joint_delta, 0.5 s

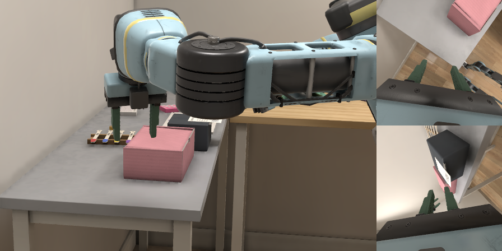R joints 85 97 -91 108 18 35 -28, 454 -414 899, 68 69 -25, -32 -3 -95, 26. L joints 116 39 -83 97 -88 78 -3, 554 133 944, 11 -29 -95, -88 -47 5, 60. Torso joints 389. Base. Camera 182 1260 1250, 22 -95 -24, -97 -23 2

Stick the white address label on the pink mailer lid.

R491457474482553488427500
